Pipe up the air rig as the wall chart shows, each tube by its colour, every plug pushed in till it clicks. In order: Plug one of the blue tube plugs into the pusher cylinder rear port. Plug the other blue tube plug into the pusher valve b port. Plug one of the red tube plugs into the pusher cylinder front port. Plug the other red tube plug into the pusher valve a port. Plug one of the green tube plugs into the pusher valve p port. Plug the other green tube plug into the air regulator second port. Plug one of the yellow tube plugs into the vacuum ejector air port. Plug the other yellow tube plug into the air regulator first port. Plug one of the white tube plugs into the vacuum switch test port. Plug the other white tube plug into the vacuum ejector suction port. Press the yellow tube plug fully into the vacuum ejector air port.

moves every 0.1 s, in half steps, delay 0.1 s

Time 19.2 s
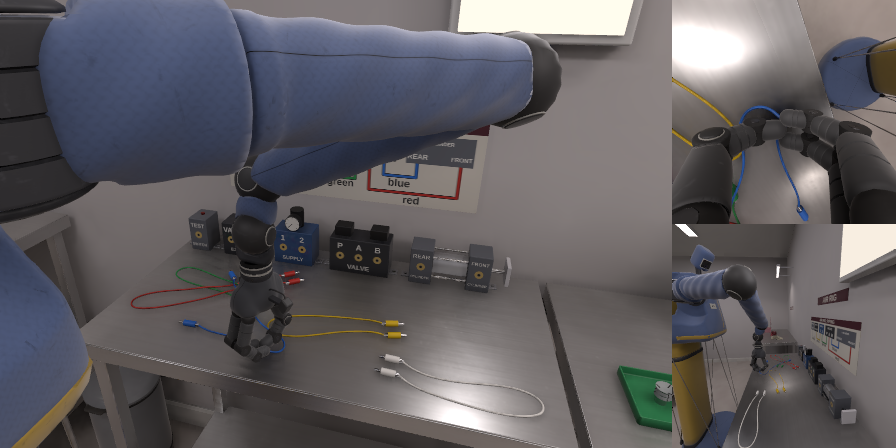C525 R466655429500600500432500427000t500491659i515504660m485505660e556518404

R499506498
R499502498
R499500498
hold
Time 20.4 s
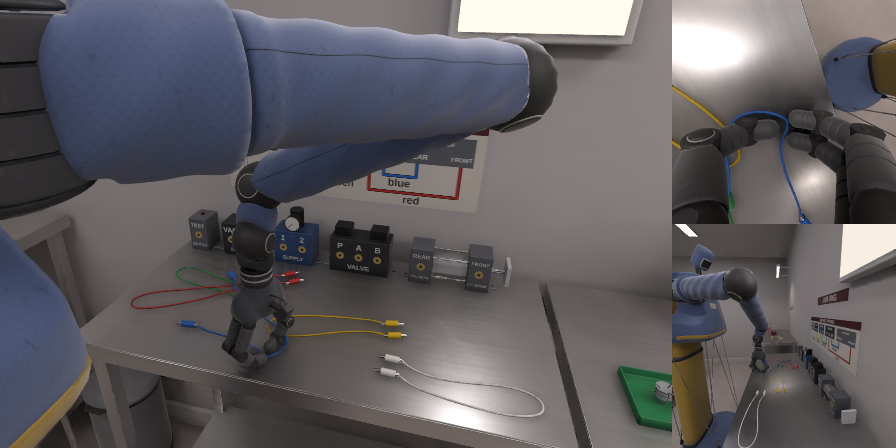C525 R466658429500600500432500427015t500480658i515517659m485518660e556520404

Ri500501500
R496496498
R496486498
R497474500
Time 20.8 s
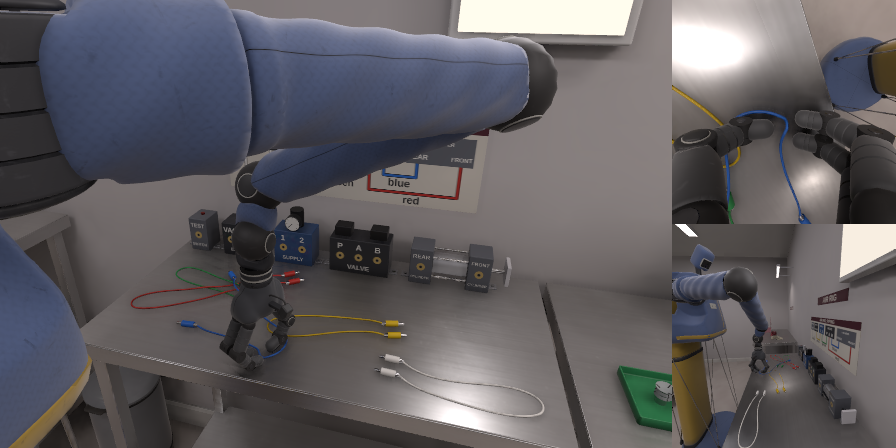C525 R466657429500600500432500427023t500477658i515522660m485522660e556520404

R499466498
R499466498
R497480500
hold
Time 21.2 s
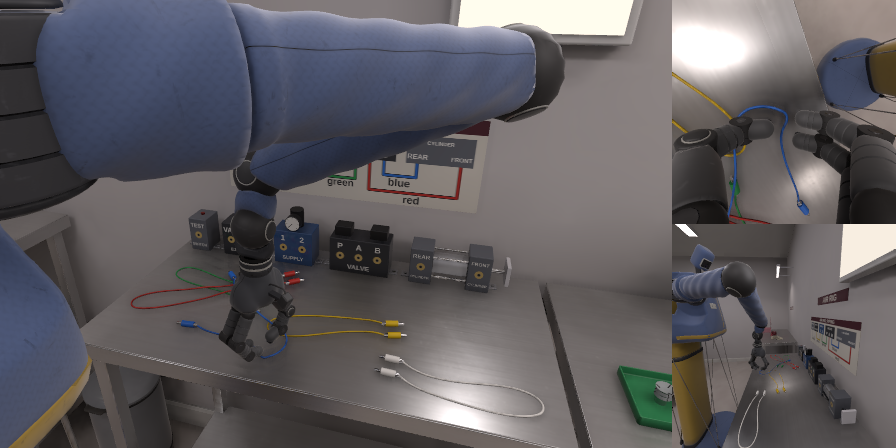C525 R466651429500600500432500427023t500477659i515522660m485522660e557516403

R497498500
hold
R496494498
R497484500
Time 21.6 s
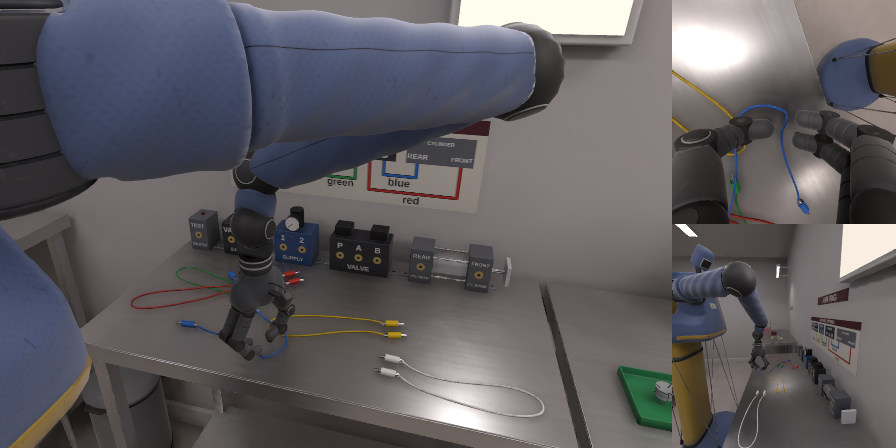C525 R466651429500600500432500427023t500477659i515522660m485522660e557516403

R495474504
R491458512504500499500e502470499
R485448524509500498500
R479446538519500496500
